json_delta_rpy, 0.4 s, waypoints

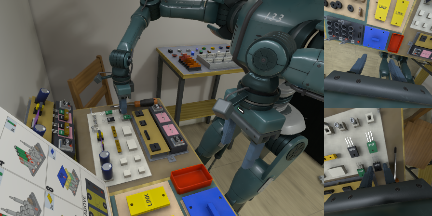R 475 -208 31, -1 0 -100, 0 -100 0, 28. L 329 274 216, 0 0 -100, 0 -100 0, 62. Base. Camera 609 520 534, -32 -76 -56, -94 35 6

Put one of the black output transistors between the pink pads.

{"right": {"position": {"x": 0.4, "y": -0.1, "z": -1.2}, "grip": 0.15}, "left": {"position": {"x": -0.1, "y": 0.0, "z": -0.1}, "rotation": {"roll": 0.0, "pitch": 0.1, "yaw": 0.0}}, "base": {"forward": -0.2, "left": -0.1, "turn_left": 0.0}}
